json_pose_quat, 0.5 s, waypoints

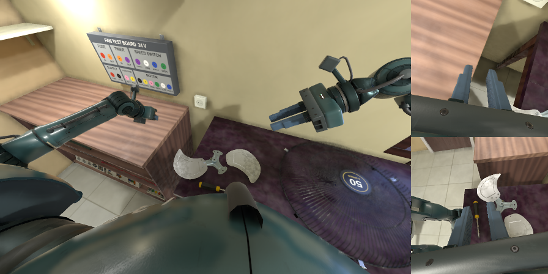R 418 -114 1138, -1 77 -64, 100 1 0, 24. L 552 362 960, 61 0 -79, 0 -100 0, 23. Base. Head 11 49. Camera 106 16 1394, 65 13 -75, 20 -98 0
{"right": {"position": [0.418, -0.114, 1.138], "rotation": [0.303, -0.637, -0.643, -0.300], "gripper": 0.024}, "left": {"position": [0.552, 0.362, 0.960], "rotation": [0.001, 0.947, 0.002, 0.321], "gripper": 0.023}, "base": [0.000, 0.000, 0.000], "head": [0.201, 0.850]}

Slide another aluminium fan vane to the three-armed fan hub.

{"right": {"position": [0.418, -0.115, 1.138]}, "base": [-0.001, -0.020, -0.288], "head": [0.201, 0.847]}
